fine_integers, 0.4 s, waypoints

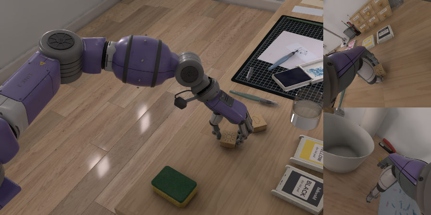R 497 53 187, 0 0 -100, 100 0 0, 96, tips 15 -12 123, 21 106 124, 4 106 125, -13 107 122. L 329 676 32, -1 0 -100, -97 -26 1, 35, tips 16 -21 124, 21 -71 125, 4 -72 125, -13 -70 121. Camera 593 106 730, -47 56 -68, 82 56 -11
49675,5339,18703,-22222,-22201,-9,9600,1492,-1201,12307,2112,10562,12425,393,10631,12533,-1256,10666,12164,32929,67643,3160,24854,-19127,-73,3504,1571,-2139,12402,2093,-7128,12546,388,-7158,12511,-1260,-7050,12116

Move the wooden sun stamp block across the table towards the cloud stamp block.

49666,5333,18709,-22223,-22199,-4,9600,1492,-1200,12307,2112,10562,12425,393,10631,12533,-1256,10666,12164,32988,67783,2060,25000,-19067,-15,2009,1476,-3731,12103,2015,-6108,12316,407,-6650,12381,-1247,-6922,12084
